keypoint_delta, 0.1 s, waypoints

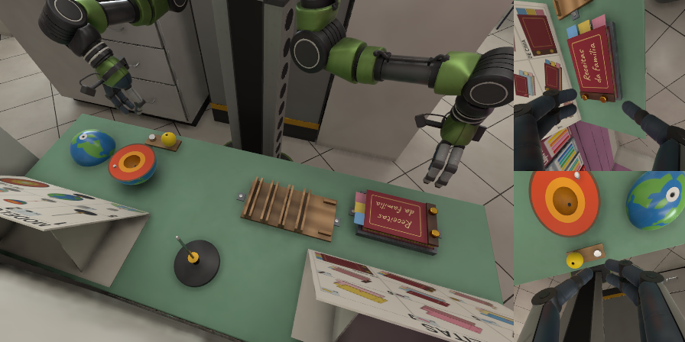R -353 507 545, 0 100 0, -89 0 45, 17, tips 0 -18 145, 12 16 146, -12 16 146. L 399 518 325, -16 88 -46, 50 47 73, 61, tips 0 40 137, 12 -38 139, -12 -38 139. Base. Camera 653, -1 83 55, 100 1 0

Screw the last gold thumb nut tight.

done
